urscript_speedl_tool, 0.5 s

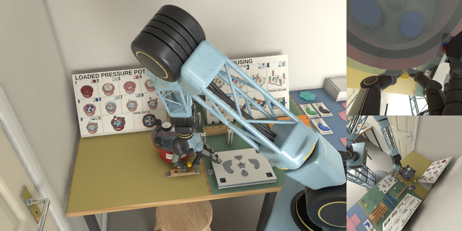R 26 927 802, 7 100 2, 95 -7 30, 7, tips 0 -17 175, 30 115 165, 0 14 177, -30 118 163. Camera 974, -3 64 77, 100 4 0

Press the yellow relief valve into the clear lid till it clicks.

speedl(in_tool([0.006, 0.013, -0.164, 0.00, 0.01, -0.04]), a=5)
rq_move(255)
set_thumb([0.000, 0.000, 0.000])
set_index([0.000, -0.020, 0.012])
set_middle([0.000, 0.000, 0.000])
set_ring([0.000, -0.016, 0.011])
